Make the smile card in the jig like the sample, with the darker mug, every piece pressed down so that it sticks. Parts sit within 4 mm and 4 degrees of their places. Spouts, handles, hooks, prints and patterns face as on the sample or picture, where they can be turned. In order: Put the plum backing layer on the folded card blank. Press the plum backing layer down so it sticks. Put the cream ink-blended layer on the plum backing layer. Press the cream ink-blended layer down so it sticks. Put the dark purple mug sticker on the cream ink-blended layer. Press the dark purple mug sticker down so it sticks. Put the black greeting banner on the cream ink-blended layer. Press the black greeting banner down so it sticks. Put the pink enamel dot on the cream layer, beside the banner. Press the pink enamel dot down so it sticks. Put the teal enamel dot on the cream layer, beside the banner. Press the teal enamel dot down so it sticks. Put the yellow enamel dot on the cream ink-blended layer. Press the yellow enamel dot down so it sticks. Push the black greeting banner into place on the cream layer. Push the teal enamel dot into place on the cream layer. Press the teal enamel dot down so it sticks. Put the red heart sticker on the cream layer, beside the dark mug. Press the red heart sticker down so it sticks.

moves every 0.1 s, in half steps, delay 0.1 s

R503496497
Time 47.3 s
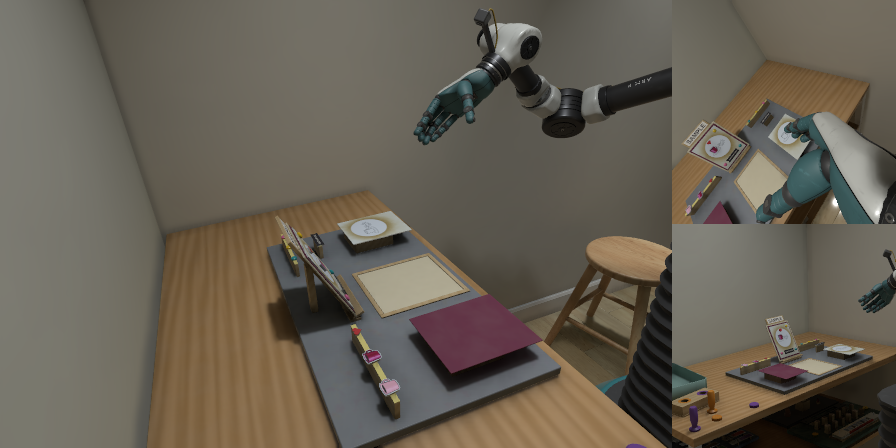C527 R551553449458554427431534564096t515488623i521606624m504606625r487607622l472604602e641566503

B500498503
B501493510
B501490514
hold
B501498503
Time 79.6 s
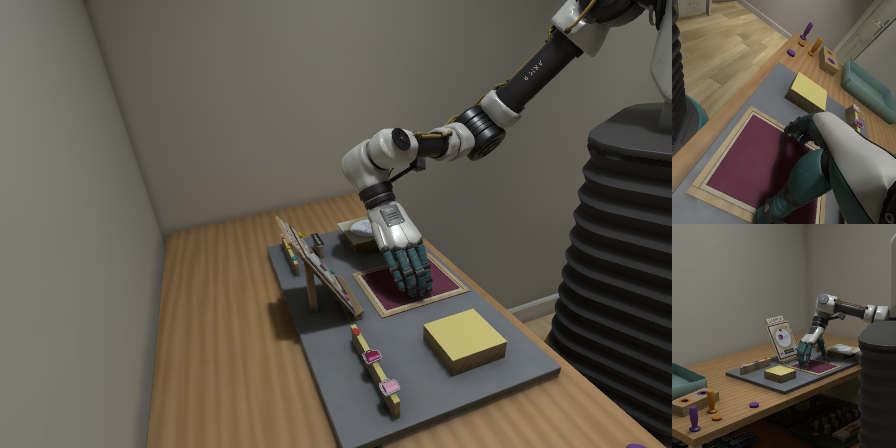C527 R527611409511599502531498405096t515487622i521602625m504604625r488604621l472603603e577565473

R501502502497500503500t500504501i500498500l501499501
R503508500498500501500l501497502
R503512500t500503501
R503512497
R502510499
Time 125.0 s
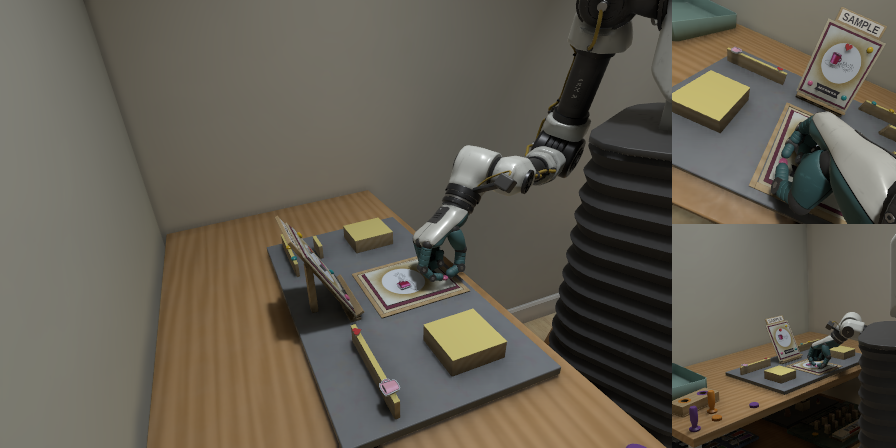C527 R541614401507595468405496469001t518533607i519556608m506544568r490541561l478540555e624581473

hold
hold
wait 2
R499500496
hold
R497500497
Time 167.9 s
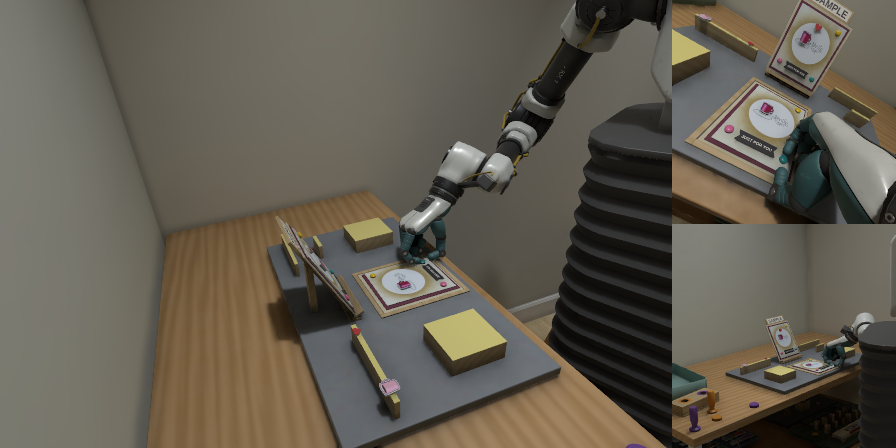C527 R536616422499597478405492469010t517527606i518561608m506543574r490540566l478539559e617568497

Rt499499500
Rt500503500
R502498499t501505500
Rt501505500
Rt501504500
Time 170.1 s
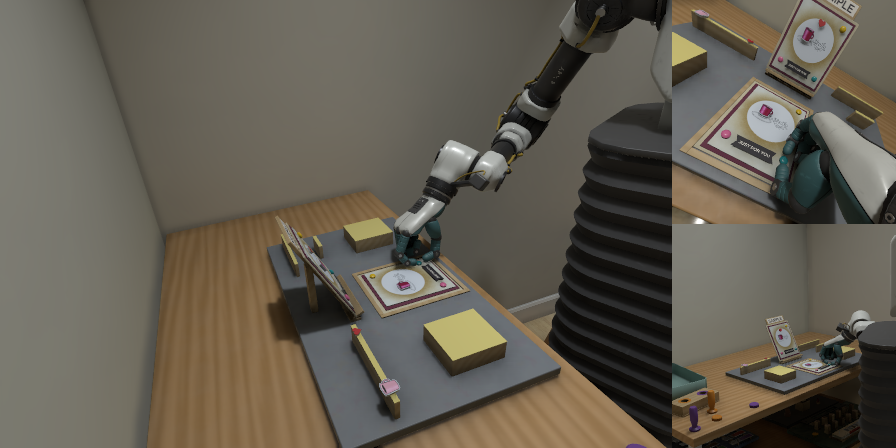C527 R534616421503598479405496469005t517532606i518561608m506543574r490540566l478539559e613569496

R506498500
hold
R502498499
hold
hold
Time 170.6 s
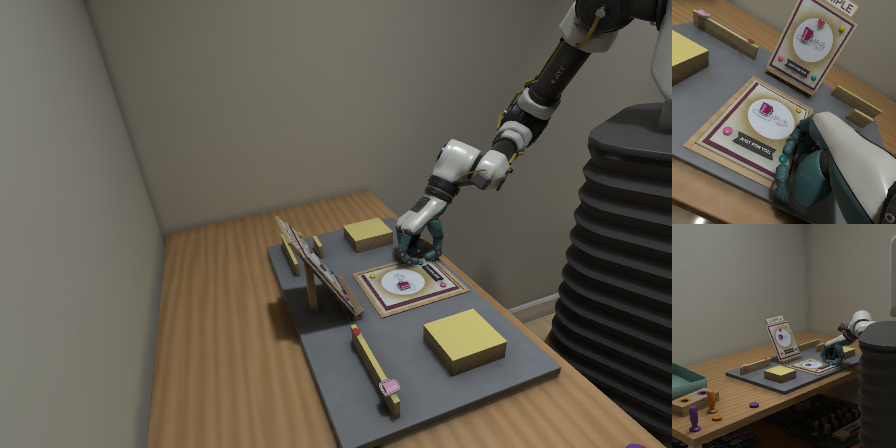C527 R535616422503598479405496469005t517532606i518561608m506543574r490540566l478539559e613568497

hold
R502498493
R501498489
R502498490
R503498495
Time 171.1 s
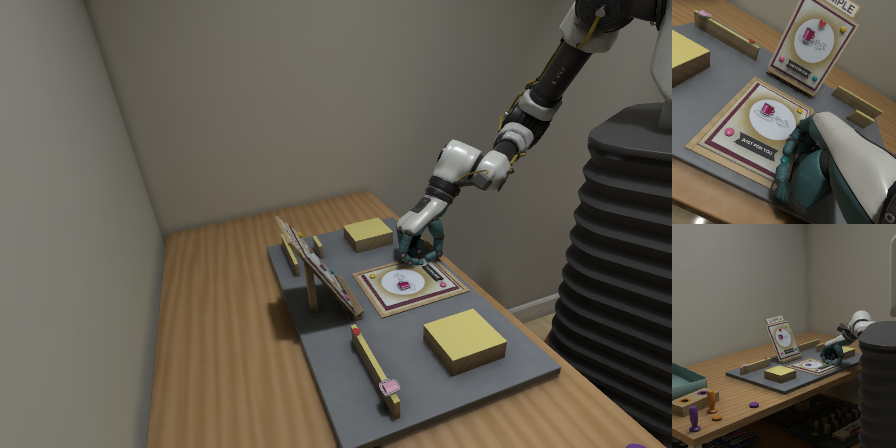C527 R535616421503598479405496469005t517532606i518561608m506543574r490540566l478539559e614569496

R504498499
R504498502
R503498500
hold
hold
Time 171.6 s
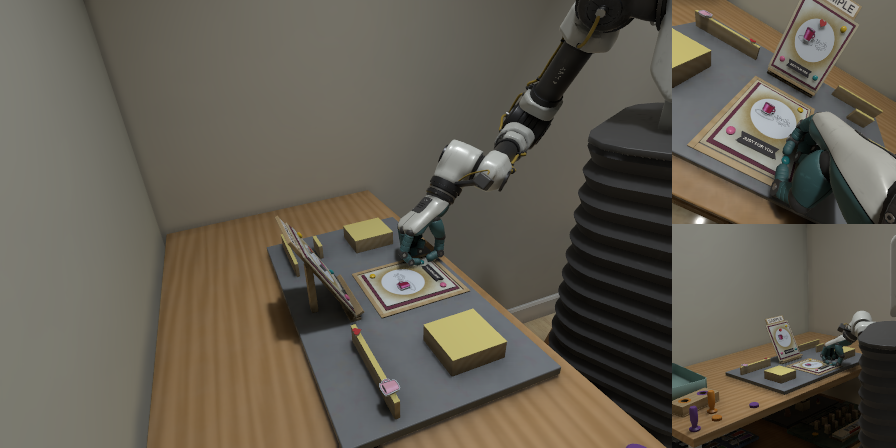C527 R536616421503598479405496469005t517532606i518561608m506543574r490540566l478539559e615569496

hold
R499496498
R496494498
R496486498
R499480498
hold
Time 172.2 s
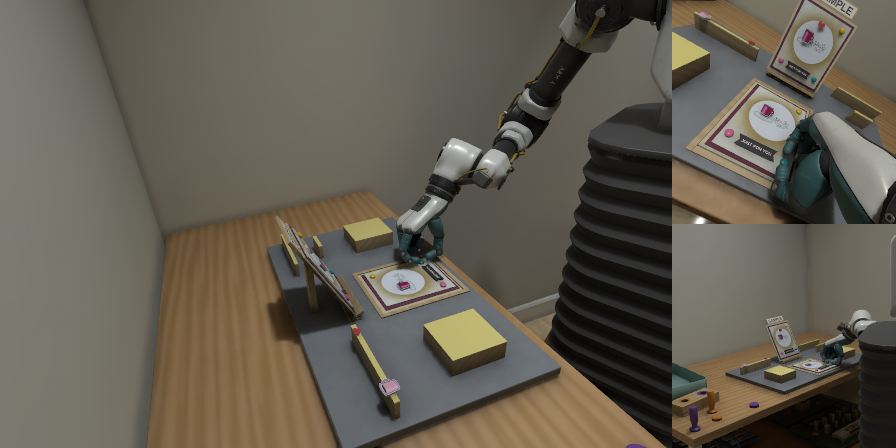C527 R535615421503598479405496469005t517532606i518561608m506543574r490540566l478539559e614569496

R502492499
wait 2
R502498499496500495500t500499501i499501500
R503498500495498491500
R503500503492496488500t500499500i500501500
R503500500490496488500
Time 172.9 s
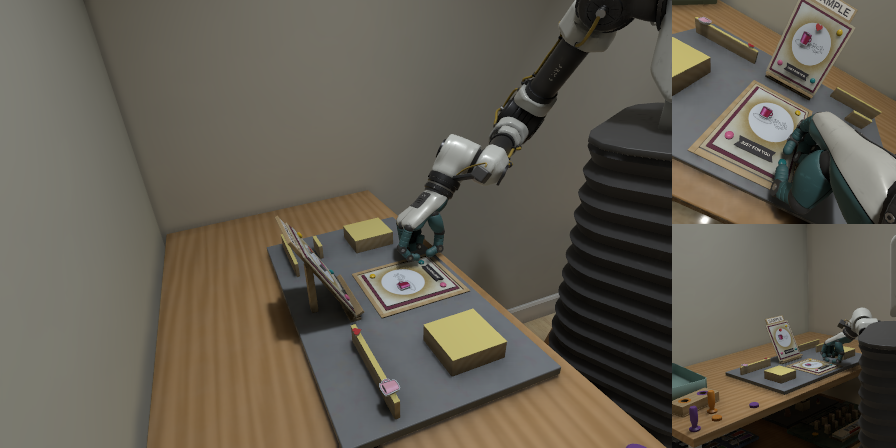C527 R535613421506597477405498468006t517532607i518562608m506543574r490540566l478539559e611566500

R503500500490498488500
R503498500491498489500
hold
R502498499
hold
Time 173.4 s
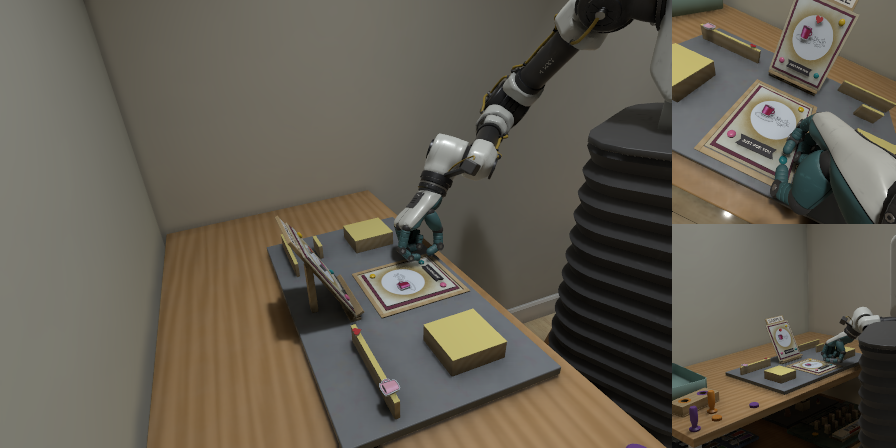C527 R536614422515594470406504466006t517532606i518562608m506543574r490540566l478539559e604558506

hold
hold
R507498499
R514500501
R514506501
R507514499
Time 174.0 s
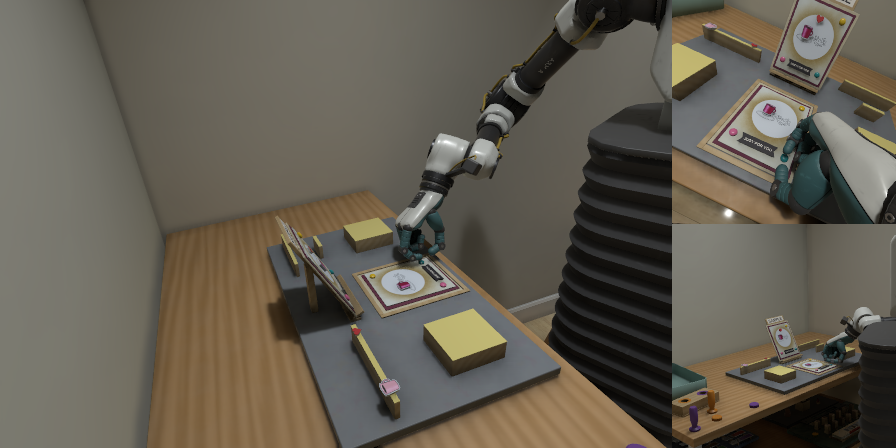C527 R537614422515594470406504466006t517532606i518562608m506543574r490540566l478539559e605558506

R502516499
R499512498
R500510500502500499500
Ri499501502
hold
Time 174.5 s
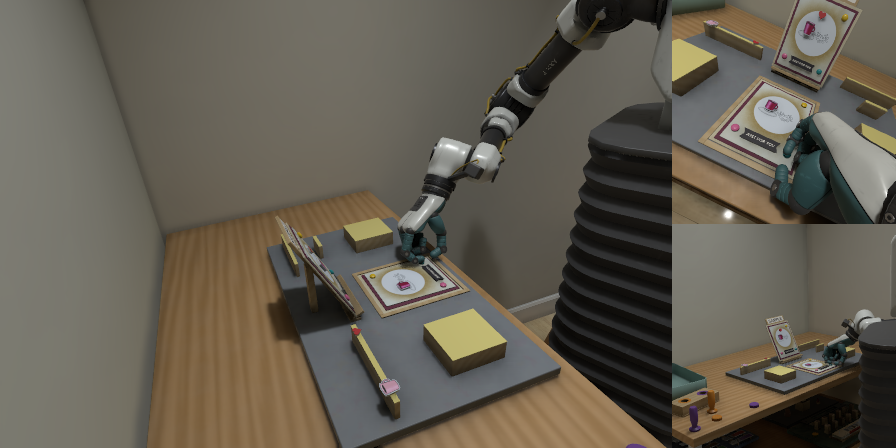C527 R538616422514594470406503466006t517532606i519561606m506543574r490540566l478539559e607560505

Ri499502503
hold
R503496500503498500500t500496500i498508503
R503478500505492503500i498509504
R498456489508484509500i498509503
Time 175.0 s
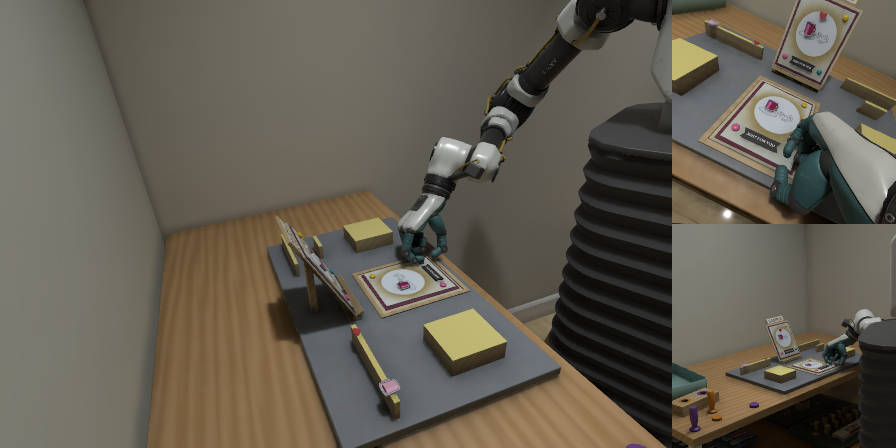C527 R538615422514595471406503465009t517530606i518564607m506543574r490540566l478539559e607560505

R491440468510478512500i499502500
R482446442512474516500i500498498
R474466417513472518500
R468486401512472516500
R463494389513472518500i500499500
